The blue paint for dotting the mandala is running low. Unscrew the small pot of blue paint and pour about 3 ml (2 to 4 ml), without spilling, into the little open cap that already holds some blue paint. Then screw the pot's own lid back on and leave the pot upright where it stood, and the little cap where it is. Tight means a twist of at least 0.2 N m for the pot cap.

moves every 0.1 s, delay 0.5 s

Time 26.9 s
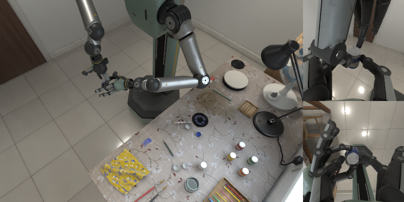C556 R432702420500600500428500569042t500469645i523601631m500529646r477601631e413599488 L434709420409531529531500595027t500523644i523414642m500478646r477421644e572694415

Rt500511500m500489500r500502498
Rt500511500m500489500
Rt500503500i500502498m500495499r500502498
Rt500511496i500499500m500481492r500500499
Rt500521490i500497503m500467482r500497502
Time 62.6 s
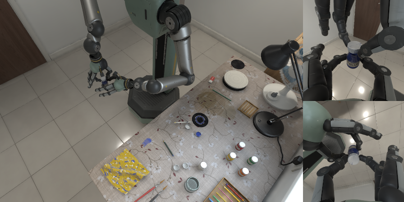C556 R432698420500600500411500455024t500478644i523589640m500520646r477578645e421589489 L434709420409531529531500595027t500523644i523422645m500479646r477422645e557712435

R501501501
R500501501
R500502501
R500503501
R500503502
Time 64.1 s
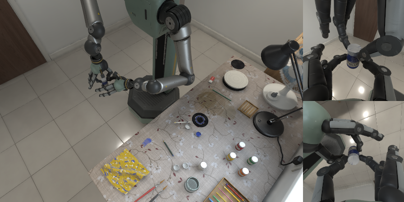C556 R433700420500600500411500455024t500478644i523589640m500520646r477578645e421590488 L434709419409531529531500595027t500523644i523422645m500479646r477422645e557712435

hold
hold
hold
hold
R501500502
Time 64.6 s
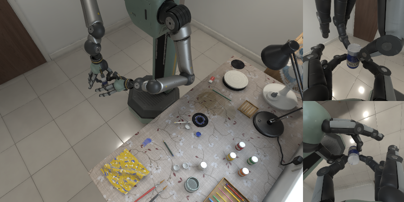C556 R433700420500600500411500455024t500478644i523589640m500520646r477578645e421590488 L434709420409531529531500595027t500523644i523422645m500479646r477422645e557712435

hold
R500500501
hold
hold
R500500502
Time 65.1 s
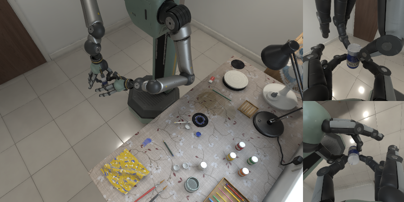C556 R433700420500600500411500455024t500478644i523589640m500520646r477578645e421590488 L434709420409531529531500595027t500523644i523422645m500479646r477422645e557712435

hold
R500498501
hold
R501499502
R502498501
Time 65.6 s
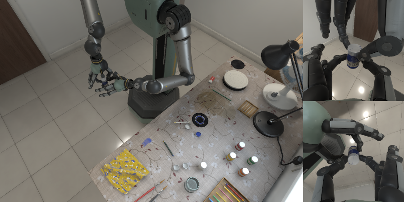C556 R433700420500600500411500455024t500478644i523589640m500520646r477578645e421590488 L434709419409531529531500595027t500523644i523422645m500479646r477422645e557712435

hold
R499499501
R499500502
R499501502
R500501501
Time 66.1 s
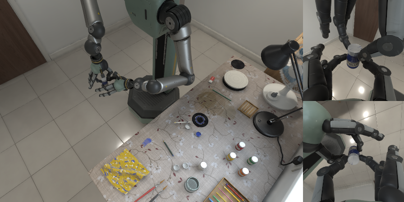C556 R433700420500600500411500455024t500478644i523589640m500520646r477578645e421590488 L434709420409531529531500595027t500523644i523422645m500479646r477422645e557712435

hold
hold
R501500502
hold
R499499501
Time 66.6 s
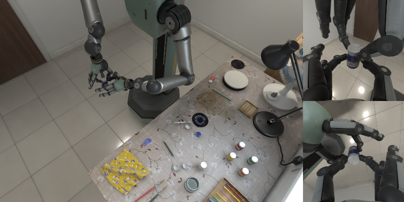C556 R433700420500600500411500455024t500478644i523589640m500520646r477578645e421590488 L434709420409531529531500595027t500523644i523422645m500479646r477422645e557712435

R498498500
R499498501
R499498503
hold
hold
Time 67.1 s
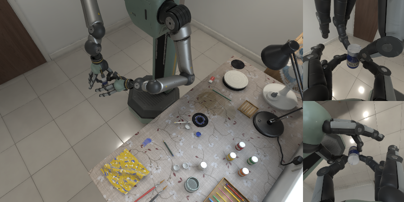C556 R433700420500600500411500455024t500478644i523589640m500520646r477578645e421590488 L434709420409531529531500595027t500523644i523422645m500479646r477422645e557712435

hold
R500500502
R500501502
hold
R500501501
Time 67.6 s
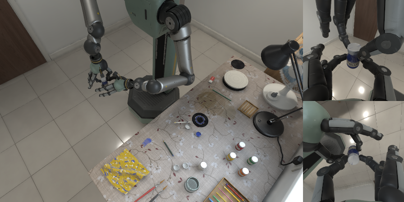C556 R432700420500600500411500455024t500478644i523589640m500520646r477578645e421590488 L434709420409531529531500595027t500523644i523422645m500479646r477422645e557712435

hold
hold
R501501501
hold
R500501502
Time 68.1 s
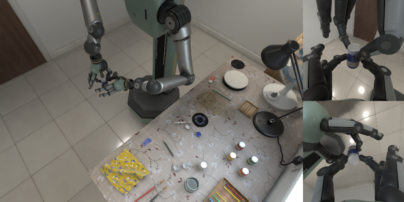C556 R432700420500600500411500455024t500478644i523589640m500520646r477578645e421590488 L434709420409531529531500595027t500523644i523422645m500479646r477422645e557712435

R500501502
hold
R500500501
hold
hold
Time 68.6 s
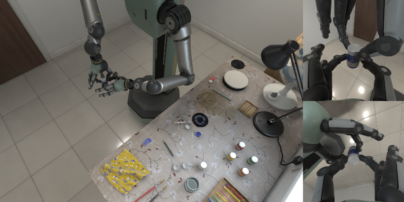C556 R432701420500600500411500455024t500478644i523589640m500520646r477578645e421590488 L434709419409531529531500595027t500523644i523422645m500479646r477422645e557712435

hold
hold
hold
R500500502
hold
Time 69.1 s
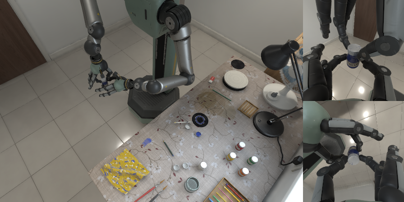C556 R432701420500600500411500455024t500478644i523589640m500520646r477578645e421590488 L434709419409531529531500595027t500523644i523422645m500479646r477422645e557712435

hold
hold
hold
hold
hold
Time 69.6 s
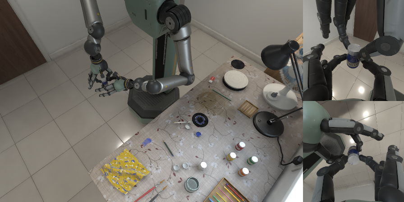C556 R432700420500600500411500455024t500478644i523589640m500520646r477578645e421590488 L434709420409531529531500595027t500523644i523422645m500479646r477422645e557712435

hold
R501499501
R501498502
R501499503
R501499503500500499500
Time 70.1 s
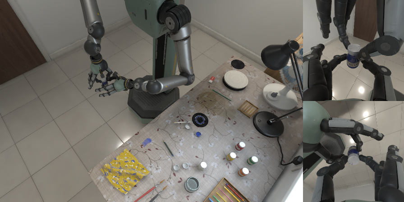C556 R432700420500600500411500455024t500478644i523589640m500520646r477578645e421590488 L434709420409531529531500595027t500523644i523422645m500479646r477422645e557712435

R501498502
R501498502
hold
R500500501
L500499501
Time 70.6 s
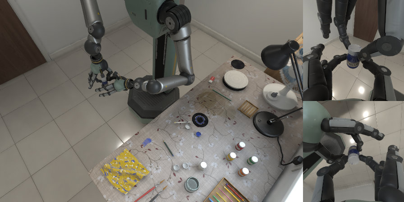C556 R433700420500600500411500455024t500478644i523589640m500520646r477578645e421590488 L434709420409531529531500595027t500523644i523422645m500479646r477422645e557712435

R500501501
hold
R500501502
hold
R501500501
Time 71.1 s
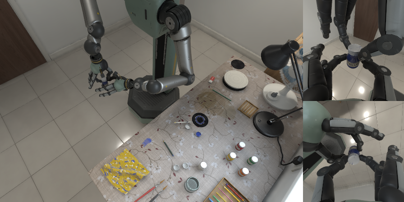C556 R433700420501600500411501455024t500478644i523589640m500520646r477578645e420590488 L434709420409531529531500595027t500523644i523422645m500479646r477422645e557712435

R501500501
R501501501
hold
R500501502
R500501502
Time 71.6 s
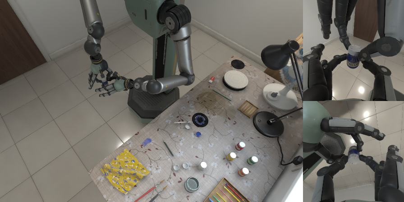C556 R433701420501600500411501455024t500478644i523589640m500520646r477578645e420590488 L434709420409531529531500595027t500523644i523422645m500479646r477422645e557712435

hold
hold
hold
hold
hold
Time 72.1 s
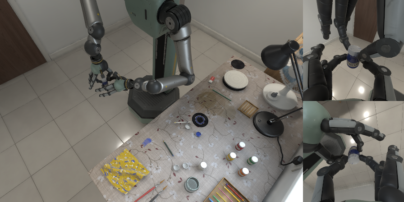C556 R433701420501600500411501455024t500478644i523589640m500520646r477578645e420591488 L434709420409531529531500595027t500523644i523422645m500479646r477422645e557712435

hold
hold
R500500502
hold
hold
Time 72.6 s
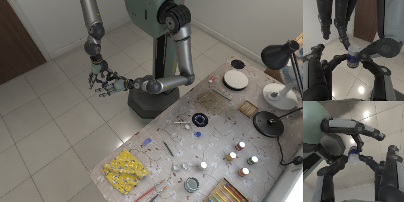C556 R433701420501600500411501455024t500478644i523589640m500520646r477578645e420591488 L434709420409531529531500595027t500523644i523422645m500479646r477422645e557712435

hold
R501500501
hold
hold
R500500502
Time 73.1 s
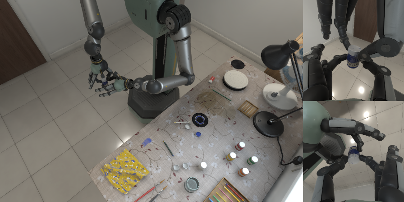C556 R433701420501600500411501455024t500478644i523589640m500520646r477578645e420590488 L434709420409531529531500595027t500523644i523422645m500479646r477422645e557712435

R500499503
R500498502
R501498501
R502498501
R501499500
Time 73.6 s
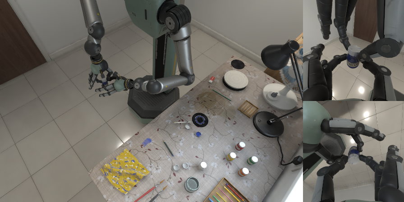C556 R433701420501600500411501455024t500478644i523589640m500520646r477578645e421591488 L434709420409531529531500595027t500523644i523422645m500479646r477422645e557712435

R500500501
R500500503
R500500503
R500501502
Rt500513496m500477491r500499500
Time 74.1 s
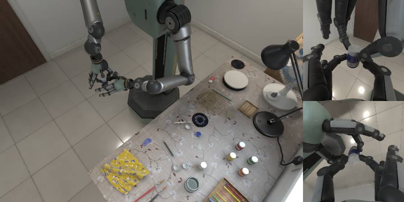C556 R433700420501600500411501455024t500479644i523589640m500520646r477578645e421590488 L434709420409531529531500595027t500523644i523422645m500479646r477422645e557712435

R500501501
hold
R500501502
R501501502
hold
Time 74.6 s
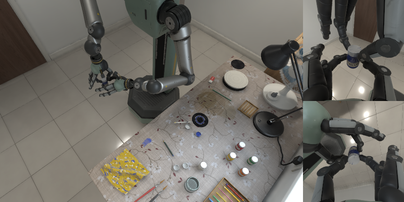C556 R433701420501600500411501455024t500479644i523589640m500520646r477578645e420590488 L434709420409531529531500595027t500523644i523422645m500479646r477422645e557712435

R500501501
hold
R500502502500500501500
R500501502
hold
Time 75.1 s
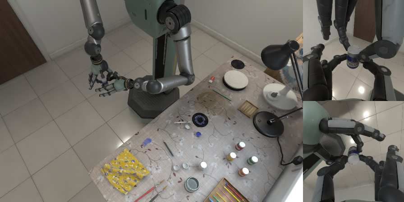C556 R433702420501600500411501455024t500478645i523589640m500520646r477577645e420591488 L434709420409531529531500595027t500523644i523422645m500479646r477422645e557712435

R500500501
hold
R500500502
hold
hold
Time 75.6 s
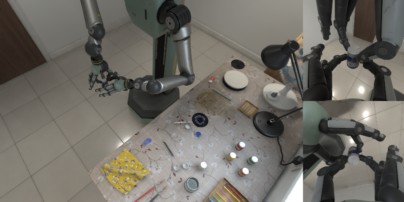C556 R433702420500600500411500455024t500478645i523589640m500520646r477577645e421591487 L434709420409531529531500595027t500523644i523422645m500479646r477422645e557712435

hold
hold
hold
hold
hold
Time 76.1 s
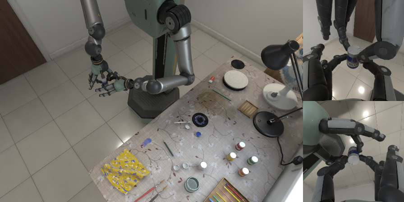C556 R433702420500600500411500455024t500478645i523589640m500520646r477577645e421591487 L434709420409531529531500595027t500523644i523422645m500479646r477422645e557712435

hold
R500500501
hold
R500500502
hold
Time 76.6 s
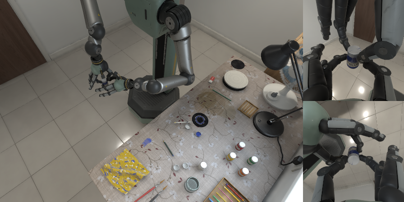C556 R433702420500600500411500455024t500478645i523589640m500520646r477577645e421591487 L434709420409531529531500595027t500523644i523422645m500479646r477422645e557712435

hold
R500499501 L500499501
hold
hold
hold
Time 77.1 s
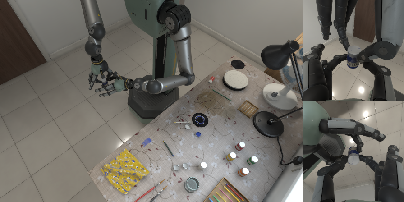C556 R433702420500600500411500455024t500478645i523589640m500520646r477577645e421591487 L434709420409531529531500595027t500523644i523422645m500479646r477422645e557712435

hold
R500500502500515500500
R500500502499531500500
R500500502499541500500
R500500502500546500500
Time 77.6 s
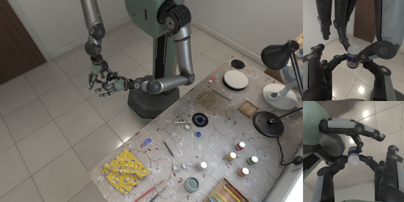C556 R433701420500600501411500455024t500478645i523589640m500520646r477577645e421591487 L434709419409531529531500595027t500523644i523422645m500479646r477422645e557712435

R501500502500549500500
R501500501500550500500
R501499502500551499500
R501500502500550499500
R500500502500549500500
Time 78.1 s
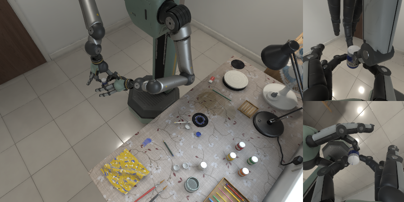C556 R432702420500600500400500502024t500478645i523589640m500520646r477577645e418594488 L434709420409531529531500595027t500523644i523422645m500479646r477422645e557712435

R501500502500548500500
R501500501500545500500
R501500501500539500500
R501500502500524500500
hold
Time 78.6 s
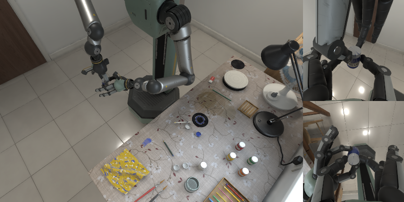C556 R432702420500600500443500582024t500478645i523589640m500520646r477577645e411601487 L434709420409531529531500595027t500523644i523422645m500479646r477422645e557712435

R501499501500501500500
hold
hold
Rt500511496m500484494
R500499502t500504499m500494499
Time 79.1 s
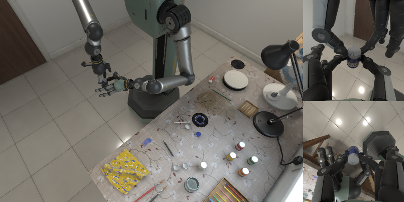C556 R432702420500600500505500600024t500478645i523589640m500520646r477577645e408608487 L434709419409531529531500595027t500523644i523422645m500479646r477422645e557712435

Rt500499500m500500501
Rm500501500
Rt500499500
Rt500499500m500501499
Rt500497500m500502500
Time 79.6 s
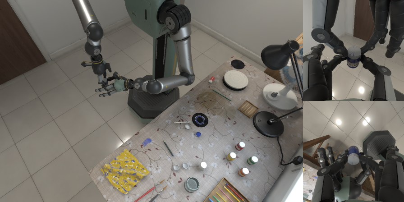C556 R433702420500600500505500600024t500478645i523589640m500520646r477577645e408608487 L434709419409531529531500595027t500523644i523422645m500479646r477422645e557712435

Rt500496500m500504500
R500499501
Ri500502498r500505498
Rm500501500
Rr500504498
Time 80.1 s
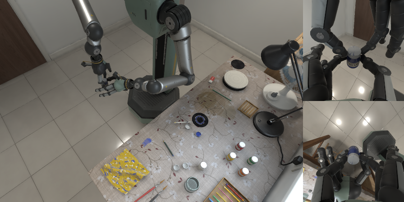C556 R433702420500600500505500600029t500475645i523589640m500522646r477577645e408607487 L434709419409531529531500595027t500523644i523422645m500479646r477422645e557712435

R500498502i500502499
Ri500499501
R500498501500498500500i500503498r500506497
R500498501500485500500i500507495r500512493
R501498501500471500500i500509493r500513492
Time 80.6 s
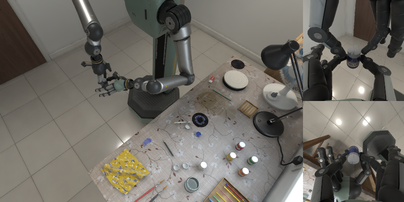C556 R433702420500600500505500600036t500472645i523590639m500526646r477581644e408608487 L434709419409531529531500595027t500523644i523422645m500479646r477422645e557712435

R500499502500460500500i500509493m500501500r500513491
R500499501499453500500i500506495r500510492e509486500
R500499501499450500500r500507494
R500498502500450500500i500502498r500505496
R501499502500451500500
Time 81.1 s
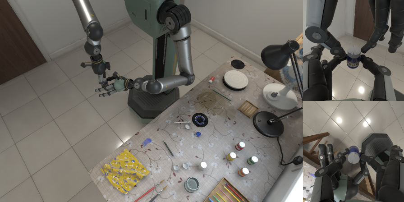C556 R433701420500600500489500599036t500472645i523595636m500526646r477589639e409607487 L434709419409531529531500595027t500523644i523422645m500479646r477422645e557712435

R500499501499450500500
R500499501500450500500i500502498
R500499501500451500500i500503497
R500500501500454500500
R500501502500462500500
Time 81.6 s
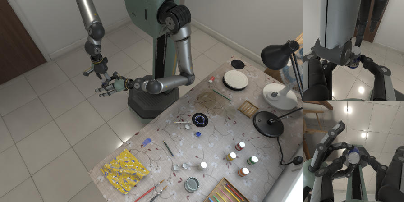C556 R433701420499600500415499553037t500472645i523602630m500527646r477602629e413599487 L434709420409531529531500595027t500523644i523422645m500479646r477422645e557712435

R500500501499478499500
R500499501499492499500
R500500502500499500500
hold
Rt500502500i500502498m500499500
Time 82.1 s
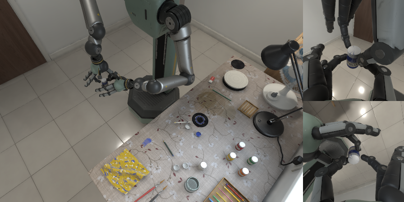C556 R433701420499600500406499466037t500472645i523600631m500527646r477603629e419592487 L434709419409531529531500595027t500523644i523422645m500479646r477422645e557712435

Rt500506500m500495500
R500500502t500509500m500492500
Rt500511500m500489500
Rt500504499m500495499
Rt500507497i500500499m500487495r500497503
